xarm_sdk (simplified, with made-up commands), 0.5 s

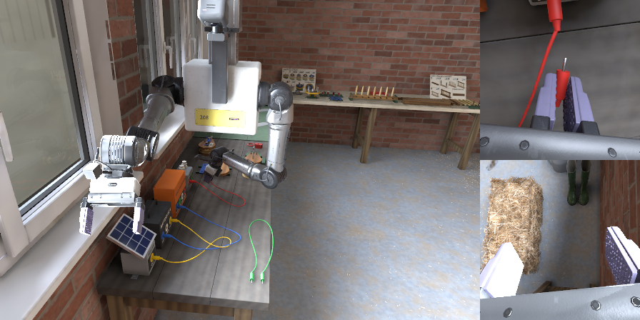R 825 -115 491, 70 12 -71, 18 -98 1, 94. L -185 -107 75, -12 -37 -92, -96 29 0, 13. Base. Camera 1369 198 919, -91 -8 -42, -10 99 3
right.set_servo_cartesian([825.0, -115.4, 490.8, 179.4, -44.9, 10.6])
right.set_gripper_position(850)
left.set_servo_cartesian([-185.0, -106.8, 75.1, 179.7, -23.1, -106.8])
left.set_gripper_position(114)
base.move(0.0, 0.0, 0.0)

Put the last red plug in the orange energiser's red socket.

right.set_servo_cartesian([825.2, -115.6, 490.9, 179.4, -44.9, 10.6])
left.set_servo_cartesian([-160.4, -117.4, 82.8, 179.8, -23.0, -106.8])
left.set_gripper_position(0)
